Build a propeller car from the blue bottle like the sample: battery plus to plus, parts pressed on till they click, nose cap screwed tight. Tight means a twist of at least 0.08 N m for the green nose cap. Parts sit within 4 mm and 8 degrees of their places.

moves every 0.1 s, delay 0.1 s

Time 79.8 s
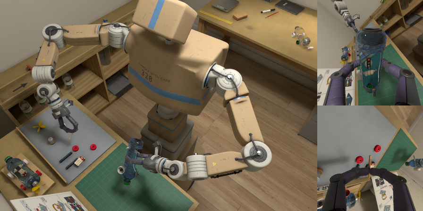C552 R397748399538580453583448479000t500491629i500506630e379674485 L472732360424546545564561547044t500533645i500471646e581690341

R519491494514537464500i500495497
R519496494515535463500
R519501494516533462500t500503498
R519503493517531461500e502518503
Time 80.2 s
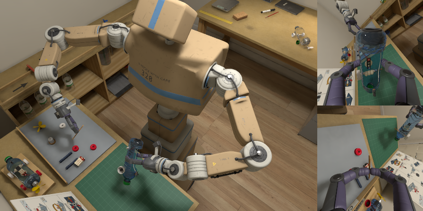C552 R405743395549566443518428433000t500491630i500506630e379680490 L472732360424546545564561547044t500533645i500471646e581690341

R519504493519530459500e502518500
R520504493521528457500
R520505494521527456500
R517506495518521463500
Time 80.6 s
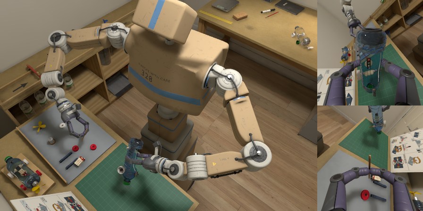C552 R413744392557551436452458423000t500491630i500506630e380688491 L472732360424546545564561547044t500533645i500471646e581690341

R513509497514515472500
R507514498508508483500
R503517500503504493500
R502516500t500502499i500496498
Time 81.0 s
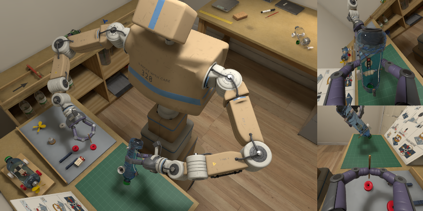C552 R418747390561540432426497433000t500491630i500506630e382696491 L472732360424546545564561547044t500533645i500471646e581690341

R501512501i500497498
R501507501
hold
hold
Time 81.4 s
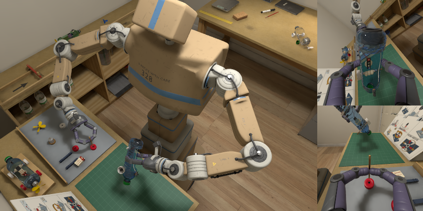C552 R418754389561539431425500434000t500491630i500506630e383699490 L472732360424546545564561547044t500533645i500471646e581690341

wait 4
R500500501
R499502501500500499500
R499504502
R498505502
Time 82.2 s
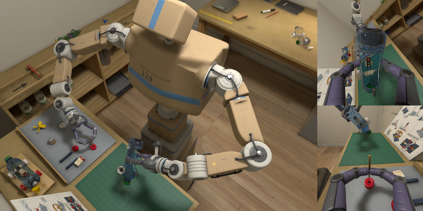C552 R418755390561539431425500434000t500491630i500506630e383699490 L472732360423546545564561547044t500533645i500471646e581690341

R499505502
R499503502500500499500
hold
R500499501
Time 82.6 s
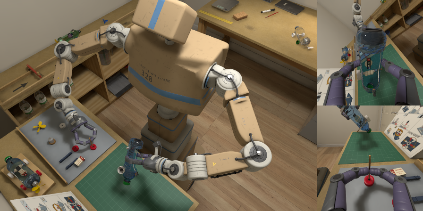C552 R417757390561538431425501434000t500491630i500506630e383700489 L472732360423546545564561547044t500533645i500471646e581690341

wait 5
R501500501
R501501501499500501500
R501503501
R501503501
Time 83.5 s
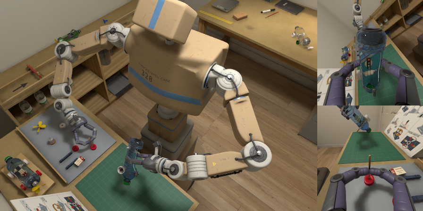C552 R417758390561538431425501434000t500491630i500506630e383701489 L472732360423546545564561547044t500533645i500471646e581690341

R501503501
R501502501
hold
hold
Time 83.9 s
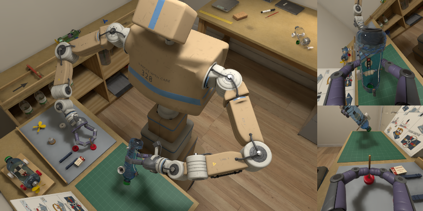C552 R417759390561538431425500434000t500491630i500506630e384702489 L472732360423546545564561547044t500533645i500471646e581690341

hold
Rt500501499i500498499
Rt500501500i500499500
Rt500498500i500502500
Rt500495500i500505500
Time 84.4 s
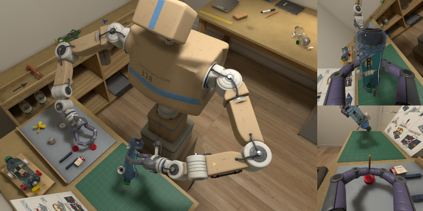C552 R417759390561538431425500434000t500491630i500506631e384702489 L472732360423546545564561547044t500533645i500471646e581690341

Rt500492500i500510500
Rt500494500i500509500
hold
hold
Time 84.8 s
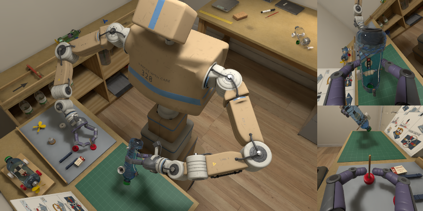C552 R417759390561538431425500434011t500485630i500512631e384702489 L472732360423546545564561547044t500533645i500471646e581690341

hold
hold
R501495500
R501488500
R501479500
